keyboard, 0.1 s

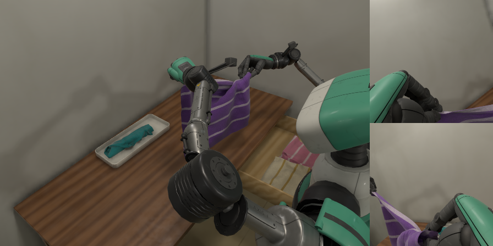R 207 566 992, -62 42 -66, -79 -35 51, 0, tips 12 34 125, 20 46 124, 7 49 125, -10 43 56, -22 42 51. L -12 475 828, -3 82 58, 50 51 -70, 0, tips 15 -42 124, 24 -48 125, 6 -45 124, -10 -43 56, -22 -42 51. Base. Camera 1708, -2 62 78, 100 4 0

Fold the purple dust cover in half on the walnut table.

R> a3 f6 w2 k2 e3 l1 L> d4 r10 w5 q1 j2
